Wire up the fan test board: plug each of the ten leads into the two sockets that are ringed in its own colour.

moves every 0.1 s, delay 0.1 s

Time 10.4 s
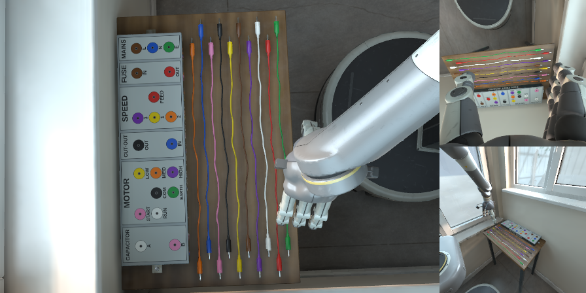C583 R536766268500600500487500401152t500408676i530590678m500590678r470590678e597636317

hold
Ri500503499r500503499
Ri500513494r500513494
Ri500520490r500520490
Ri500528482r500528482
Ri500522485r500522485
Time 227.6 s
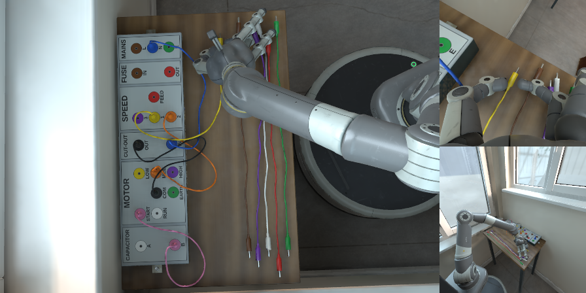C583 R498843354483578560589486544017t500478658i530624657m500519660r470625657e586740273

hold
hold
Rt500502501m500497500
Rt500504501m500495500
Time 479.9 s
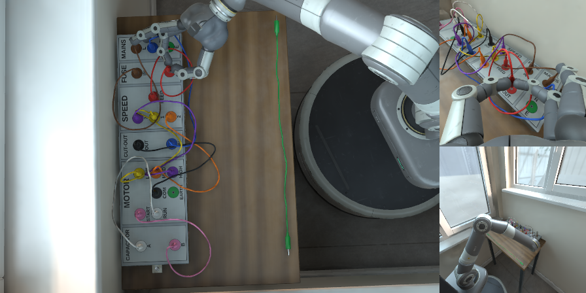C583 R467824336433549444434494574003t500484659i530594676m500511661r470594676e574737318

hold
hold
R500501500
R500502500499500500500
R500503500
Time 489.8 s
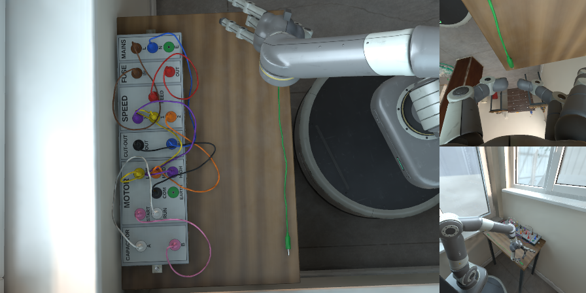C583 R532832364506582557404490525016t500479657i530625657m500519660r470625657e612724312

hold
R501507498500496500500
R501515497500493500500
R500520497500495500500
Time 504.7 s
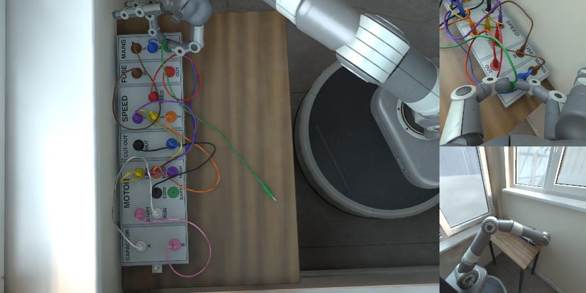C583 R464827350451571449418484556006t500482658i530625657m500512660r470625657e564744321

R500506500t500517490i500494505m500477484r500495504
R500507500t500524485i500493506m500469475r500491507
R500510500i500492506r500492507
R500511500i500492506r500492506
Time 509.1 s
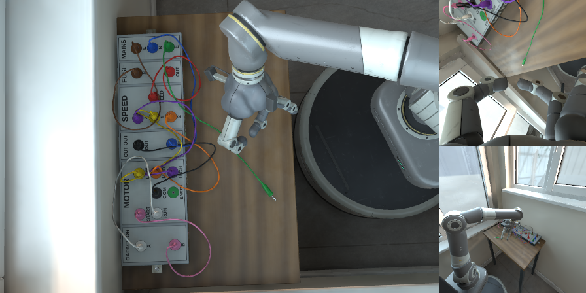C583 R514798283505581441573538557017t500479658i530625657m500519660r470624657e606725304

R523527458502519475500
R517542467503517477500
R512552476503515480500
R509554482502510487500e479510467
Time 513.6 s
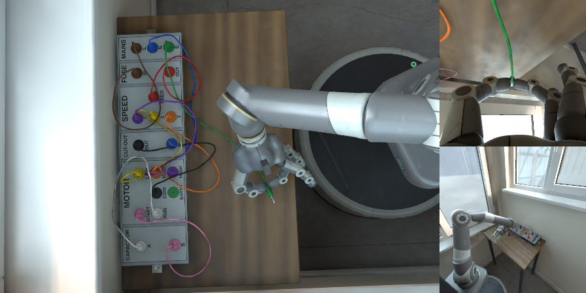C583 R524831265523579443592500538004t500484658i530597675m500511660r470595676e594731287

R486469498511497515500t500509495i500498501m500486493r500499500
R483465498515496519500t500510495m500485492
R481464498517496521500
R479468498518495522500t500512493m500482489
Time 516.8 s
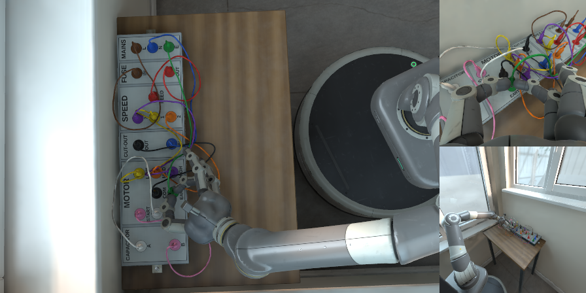C583 R469825262435560546558501581004t500484658i530593677m500511661r470594677e606751246

hold
hold
R500501500
R501503499501500499500e501505495
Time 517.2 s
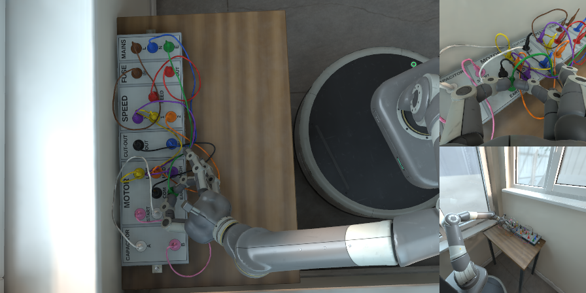C583 R469825262435561546558501581004t500484658i530593677m500511661r470594677e606751246

R501504500e502507492
R500503500e502506494
R500502500
R500503500
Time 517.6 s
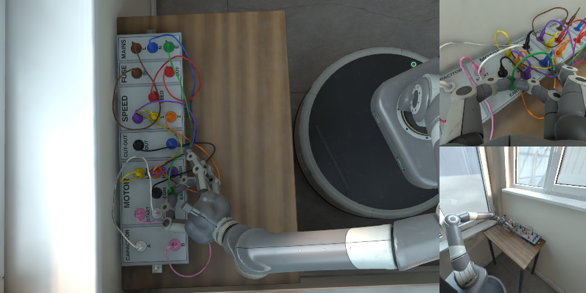C583 R469827262436561547558500581004t500484658i530593677m500511661r470594676e607753244

R500503500
R500503500
R500504500t500510494i500501500m500485491r500501500
R500504500t500512493m500482489
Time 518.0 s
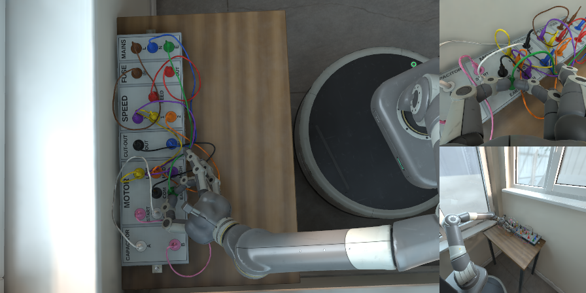C583 R469827262435561547558500581004t500484658i530593677m500512661r470594677e607754243

R500505501t500513491m500479486
Rt500515490m500477484e501505495
R500503500t500517489m500474482
Rt500518487m500472479
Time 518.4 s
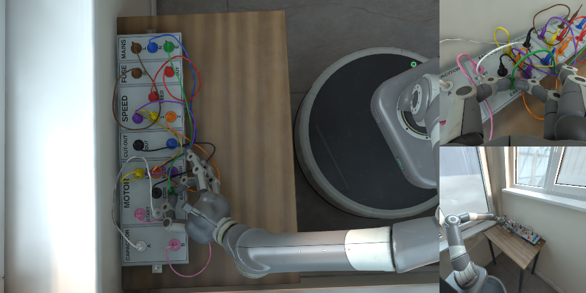C583 R469828262435561547558500581004t500484658i530594676m500512661r470595676e607755242

hold
hold
R500500500
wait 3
Rt500512493m500482489
Rt500502499m500496499
Rt500499500m500501500
Rt500497500m500503500
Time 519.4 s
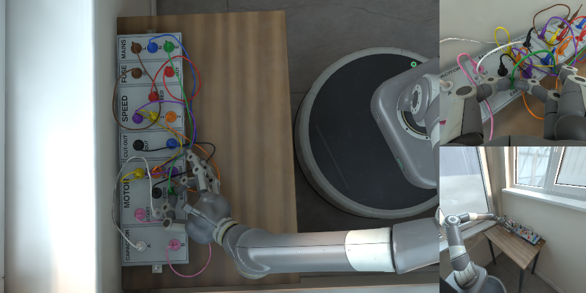C583 R469828262436561547558500581004t500484658i530594676m500511661r470595676e607755242

Rt500496500m500504500
Ri500504498m500505500r500504498
Rt500498500i500516491r500516491
Rt500500499i500523487m500502499r500520488
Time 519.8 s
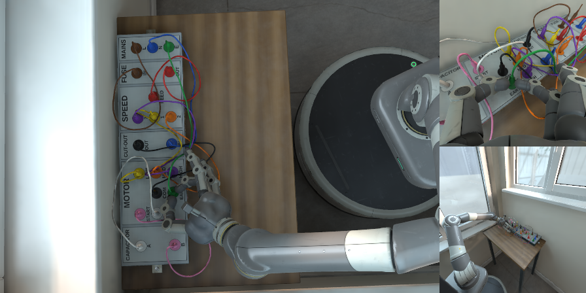C583 R469829262436561547558500581010t500481658i530595676m500515661r470595676e607755242

R499499501501500498500i500520488r500519488
R498498502502499493500i500515489r500514490
R497497503502498488500i500507494r500511492
R496495504502498486500i500505496r500507494
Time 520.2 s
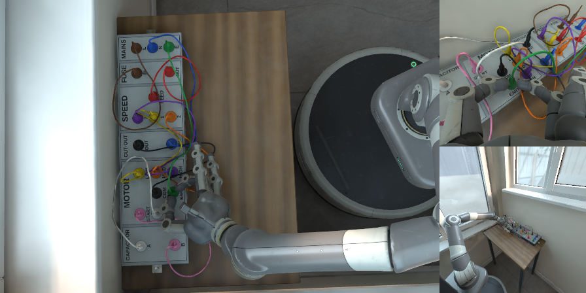C583 R469828262438563547558496581012t500481658i530619662m500517660r470617663e605754243

R496495503502498488500i500505496
hold
R500500500500500498500r500501499
Ri500502498r500501499
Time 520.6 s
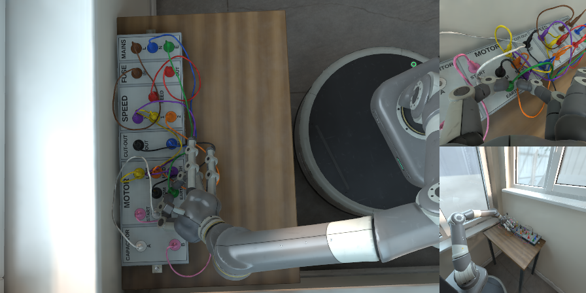C583 R468827263448571548554484583012t500481658i530623658m500517660r470623658e598751249

hold
hold
Rt500502500i500502498m500498500
Rt500505500m500495500
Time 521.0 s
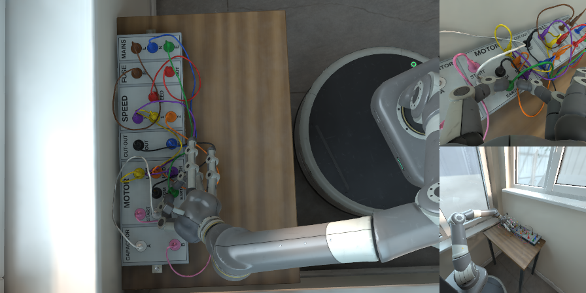C583 R468827263448571548554484582012t500481658i530623659m500517660r470624657e597751249

hold
Rt500504500m500495500
R500500501t500499500m500495500
Rt500506496i500501499m500489494r500498502
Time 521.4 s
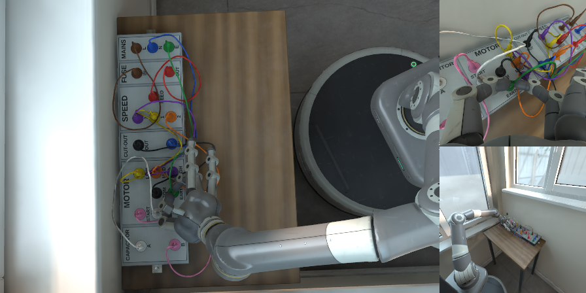C583 R468827263448571548554484582005t500484658i530622660m500513661r470624657e597751249

Rt500515491i500498501m500477484r500495504
Rt500523485i500494504m500468474r500493506
Ri500493506m500467473r500492506
R500501501t500523484i500494504r500492506
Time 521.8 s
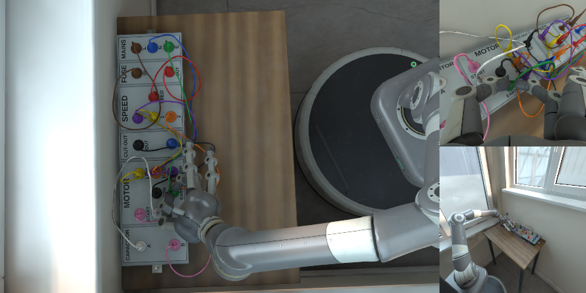C583 R468827263448571548554484583005t500484658i530614666m500512661r470619661e597751249

R500502501t500523484i500497502m500466472r500492506
R500504501i500497502r500492505
R500505501i500494504r500492505
R500507502r500492505
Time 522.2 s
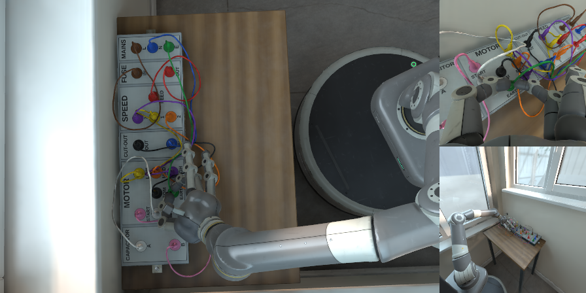C583 R468827263448571547554485583004t500484658i530609670m500512661r470608669e597752249

R500509502r500492505
R500511501r500492504
R501513502r500491504
R500513502
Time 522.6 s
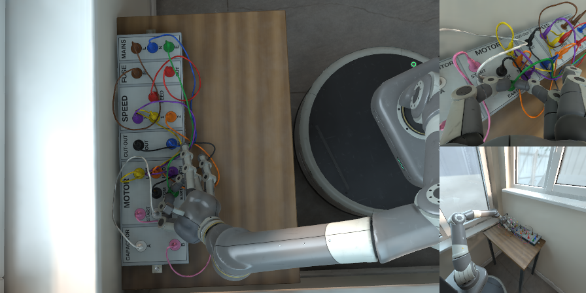C583 R468829263447571547554485583004t500485658i530605672m500512661r470599674e597752248

R500513502
R500514502
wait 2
R501507503
R501500503t500522486m500466474
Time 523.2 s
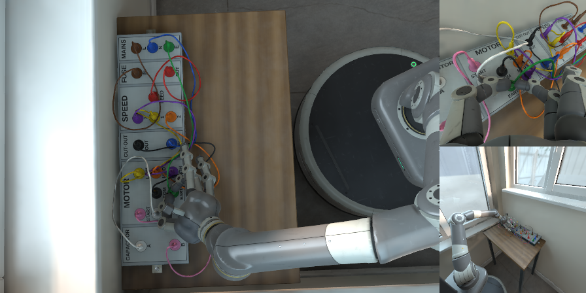C583 R467829263447571547554485583004t500485657i530605672m500513661r470595675e597753248

R501499503t500516490i500504497m500474481r500507497
Rt500505496i500513490m500491492r500515492
Rt500497499i500515489m500504498r500522487
Rt500496500i500514489m500506499
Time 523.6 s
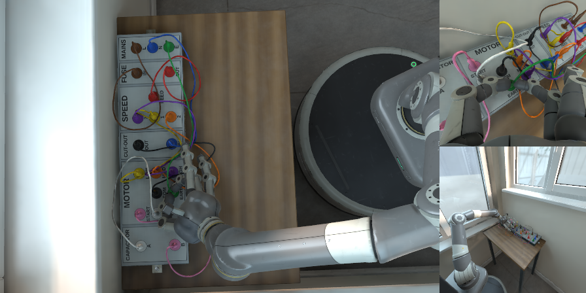C583 R468829263448571547554485583004t500484658i530611667m500512660r470605671e597752248

Rt500496500i500510492m500507500r500513490
Rt500497500m500505501r500510492
Rm500501500
R501498499t500499500r500504497
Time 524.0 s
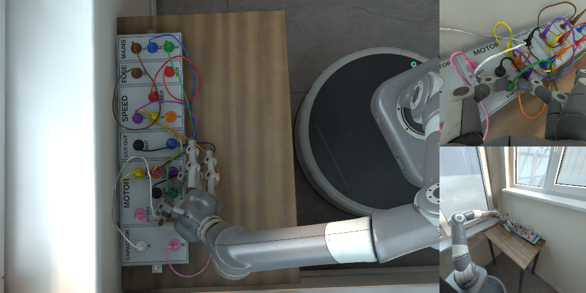C583 R468828264448571548554484582014t500480658i530623658m500518660r470620660e597752248

R505489497t500501500
R510479494
R513472492
R514468490
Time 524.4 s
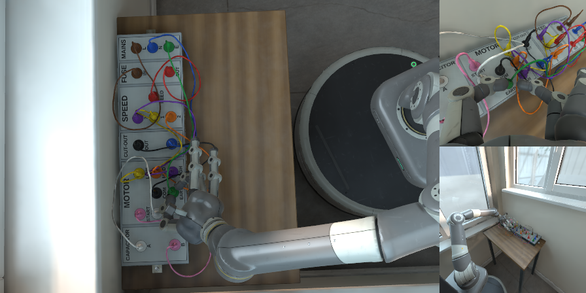C583 R470824262448571548554484582014t500480658i530624657m500518660r470624657e600750249

R517465491
R522463493499500499500t500495500m500505500
R534461498495500495500t500487500m500513500
R545462505491500490500e521467545
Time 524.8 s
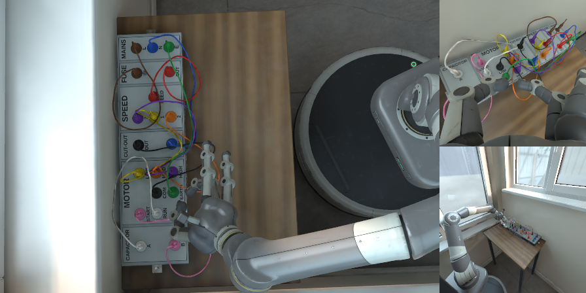C583 R478808258448572547554485583015t500480658i530624657m500518660r470624657e608744254

R550465511488500487500t500490501e518466556
R551470513488501485500t500495500e515471559
R548475511490501487500t500498500
R542478510493501491500
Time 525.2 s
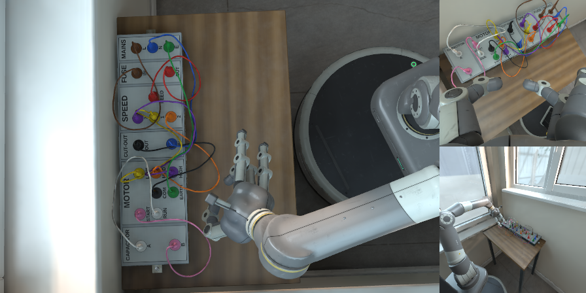C583 R502792262463587532551490585039t500468658i530624657m500530660r470624657e618727284

R534483509497501495500
R525488506499500497500
R515494503
hold
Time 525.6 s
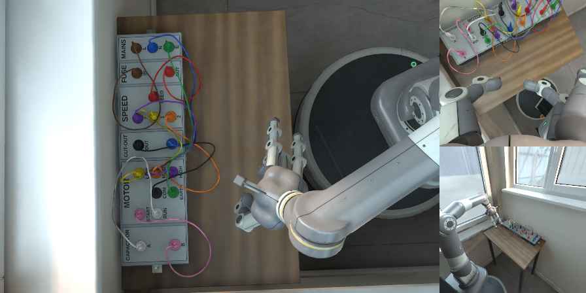C583 R515786265468591527550492586040t500467658i530624657m500530660r470624657e617724303

hold
hold
hold
hold
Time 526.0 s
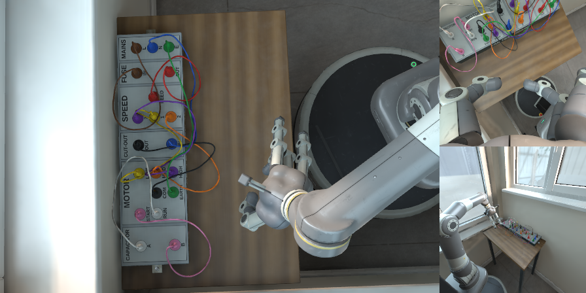C583 R516785265469591528550491586040t500467658i530624657m500530660r470624657e617724305

hold
hold
hold
hold
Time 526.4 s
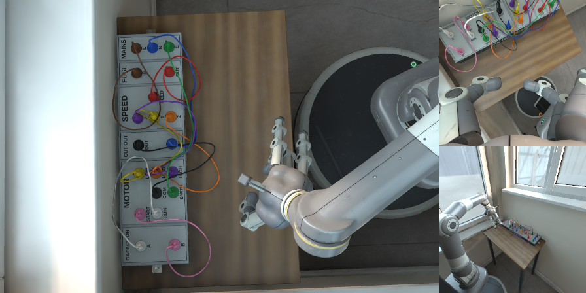C583 R516785265469591528550491586040t500467658i530624657m500530660r470624657e617724305

hold
hold
hold
hold
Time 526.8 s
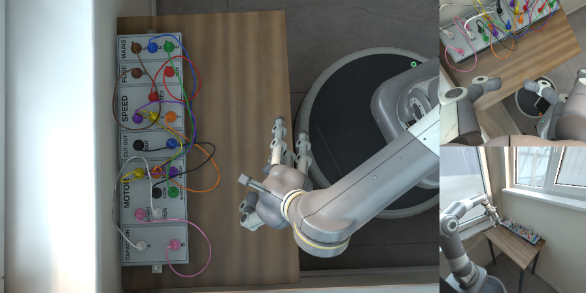C583 R516785265469591528551491586040t500467658i530624657m500530660r470624657e617724305

done
